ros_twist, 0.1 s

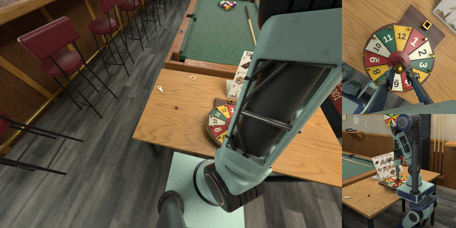R 350 -134 137, 0 -1 -100, 79 -61 0, 30. Base. Camera -13 150 660, 50 12 -86, 24 -97 0

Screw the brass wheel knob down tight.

twist: {linear: {x: 0.001, y: -0.009, z: 0.000}, angular: {x: -0.06, y: -0.03, z: -2.11}}
gripper: {position: 0.018}
cmd_vel: {linear: {x: 0.000, y: 0.000}, angular: {z: 0.00}}
